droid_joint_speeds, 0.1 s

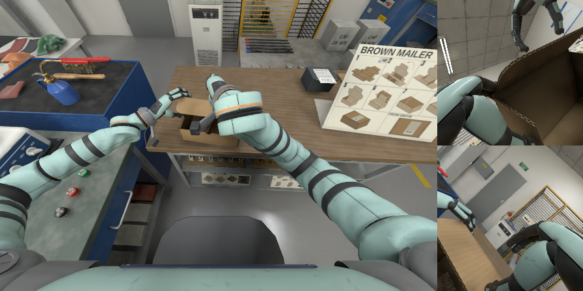R joints 56 12 -38 127 43 -130 91, 469 18 1073, 49 11 -87, 84 20 50, 58, tips 13 4 105, 18 74 105, 4 75 105. L joints 34 60 -40 112 45 6 18, 526 119 997, 52 -66 -54, -39 38 -84, 60, tips 13 -3 105, 18 -76 105, 3 -75 105. Torso joints 243. Base. Head 0 50. Camera 133 1 1354, 53 0 -85, 0 -100 0

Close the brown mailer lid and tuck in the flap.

[0.04, 0.02, -0.02, 0.00, 0.05, -0.03, 0.07, 0.29, 0.000, 0.000, 0.000, 0.000, 0.000, 0.000, 0.000, 0.000, 0.000, 0.01, 0.03, 0.00, 0.01, 0.00, 0.01, 0.01, 0.28, 0.000, 0.000, 0.000, 0.000, 0.000, 0.000, 0.000, 0.000, 0.000, -0.005, 0.000, 0.000, 0.00, 0.00, 0.00]
